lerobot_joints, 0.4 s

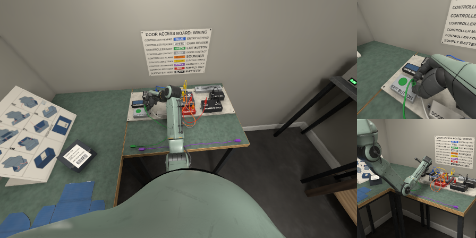R joints -18 28 90 35 -86 7, 621 351 919, -32 48 -82, 86 51 -4, 0, tips 15 43 148, 26 67 151, 8 54 76, -13 52 67. Torso joints 596. Base. Head 14 53. Camera 100 16 1568, 59 14 -80, 23 -97 0
{"j1.pos": -17.7, "j2.pos": 28.2, "j3.pos": 90.3, "j4.pos": 35.4, "j5.pos": -85.5, "j6.pos": 7.3, "grip.pos": 0, "thumb_x.pos": 14.7, "thumb_y.pos": 43.4, "thumb_z.pos": 148.0, "index_x.pos": 26.5, "index_y.pos": 66.8, "index_z.pos": 151.1, "middle_x.pos": 8.3, "middle_y.pos": 54.2, "middle_z.pos": 75.5, "ring_x.pos": -13.4, "ring_y.pos": 51.6, "ring_z.pos": 67.0, "t1.pos": 595.8, "forward.pos": 0.0, "left.pos": 0.0, "turn_left.pos": 0.0, "pan.pos": 13.5, "tilt.pos": 53.0}

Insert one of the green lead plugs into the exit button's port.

{"j1.pos": -18.1, "j2.pos": 27.7, "j3.pos": 88.9, "j4.pos": 35.2, "j5.pos": -83.9, "j6.pos": 6.5, "grip.pos": 0, "thumb_x.pos": 22.8, "thumb_y.pos": 73.2, "thumb_z.pos": 136.4, "index_x.pos": 27.5, "index_y.pos": 36.8, "index_z.pos": 136.1, "middle_x.pos": 8.3, "middle_y.pos": 53.7, "middle_z.pos": 75.2, "ring_x.pos": -13.4, "ring_y.pos": 51.7, "ring_z.pos": 66.9, "t1.pos": 595.3, "forward.pos": 0.0, "left.pos": 0.0, "turn_left.pos": 0.0, "pan.pos": 13.4, "tilt.pos": 53.1}
